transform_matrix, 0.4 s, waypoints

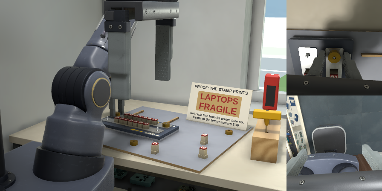R 363 -98 338, 0 0 -100, 0 -100 0, 110. L -88 632 46, 1 0 -100, 22 98 0, 35. Base. Camera 553 -505 427, -41 88 -24, 90 43 1
right matrix: 1.000 0.000 -0.001 0.363 0.000 -1.000 -0.001 -0.098 -0.001 0.001 -1.000 0.338; gripper: 0.110
left matrix: -0.976 0.217 0.007 -0.088 0.217 0.976 0.000 0.632 -0.007 0.001 -1.000 0.046; gripper: 0.035
base: 0.000 0.000 0.000

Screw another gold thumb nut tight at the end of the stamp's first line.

right matrix: 1.000 0.000 -0.001 0.363 0.000 -1.000 0.000 -0.098 -0.001 0.000 -1.000 0.338
left matrix: -0.742 -0.670 0.006 -0.088 -0.670 0.742 -0.005 0.632 -0.002 -0.008 -1.000 0.045
